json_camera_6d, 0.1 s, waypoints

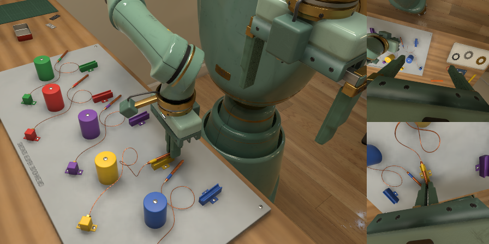R -20 56 652, -5 72 69, -51 -61 60, 5. L 121 -23 384, -6 72 69, 61 57 -55, 110. Camera 521, 6 -73 -69
{"right": {"position": [-0.020, 0.056, 0.652], "rotation": [-0.858, 0.326, -0.397, -0.511, -0.614, 0.601], "gripper": 0.005}, "left": {"position": [0.121, -0.023, 0.384], "rotation": [0.794, -0.385, 0.471, 0.605, 0.572, -0.554], "gripper": 0.110}}

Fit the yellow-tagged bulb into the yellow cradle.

{"right": {"position": [-0.011, 0.058, 0.665], "rotation": [-0.819, 0.354, -0.451, -0.570, -0.590, 0.572], "gripper": 0.000}, "left": {"position": [0.121, -0.023, 0.384], "rotation": [0.794, -0.384, 0.471, 0.605, 0.571, -0.554], "gripper": 0.110}}
